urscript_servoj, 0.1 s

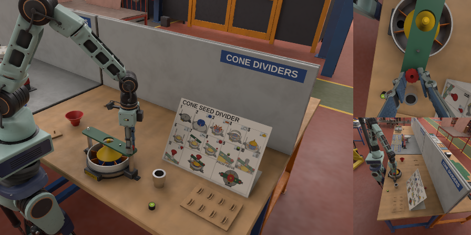R joints 61 23 11 118 -7 39 -163, 293 -325 1010, 0 0 -100, 88 48 0, 30. Torso joints 448. Base. Camera -395 -971 1714, 72 46 -52, 56 -83 5
servoj([1.0589, 0.4101, 0.1983, 2.0597, -0.1260, 0.6856, -2.8530])
rq_move(200)
set_torso([0.448])
set_base([0.000, 0.000, 0.0000])

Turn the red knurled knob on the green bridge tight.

servoj([1.0299, 0.4086, 0.1646, 2.0591, -0.1042, 0.6845, -2.7260])
rq_move(218)
set_base([0.000, 0.000, -0.0001])
